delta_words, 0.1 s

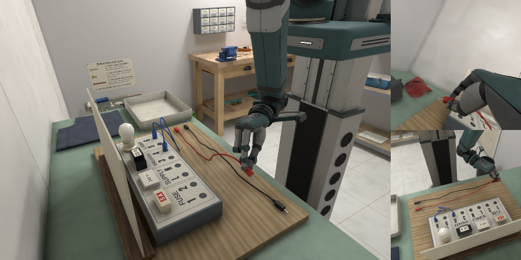R 98 316 424, -22 72 -66, -66 -61 -45, 1, tips 16 35 124, 18 56 126, 7 45 63. Camera 461, -2 47 88, 100 5 0

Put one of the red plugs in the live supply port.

R left 24 up 10 away 12 tipaway 5 tipleft 12 close 1t501515495i501485494m500500500
